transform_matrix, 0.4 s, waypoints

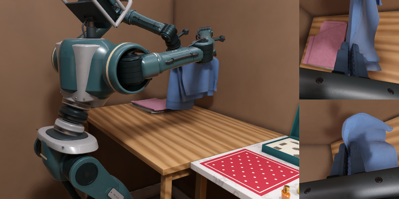R 719 -33 1084, 65 38 -66, -11 -81 -58, 7. L 538 -5 1087, 71 27 -65, -13 -86 -50, 6. Base. Camera -562 -1023 1227, 64 73 -23, 75 -66 2
right matrix: 0.752 -0.115 0.649 0.719 -0.452 -0.807 0.381 -0.033 0.480 -0.580 -0.658 1.084; gripper: 0.007
left matrix: 0.690 -0.130 0.712 0.538 -0.437 -0.859 0.267 -0.005 0.577 -0.496 -0.649 1.087; gripper: 0.006
base: 0.000 0.000 0.000

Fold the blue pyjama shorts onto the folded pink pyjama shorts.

right matrix: 0.750 -0.114 0.652 0.720 -0.453 -0.806 0.380 -0.033 0.482 -0.581 -0.656 1.085; gripper: 0.005
left matrix: 0.701 -0.128 0.702 0.537 -0.431 -0.859 0.275 -0.007 0.568 -0.495 -0.657 1.088; gripper: 0.005
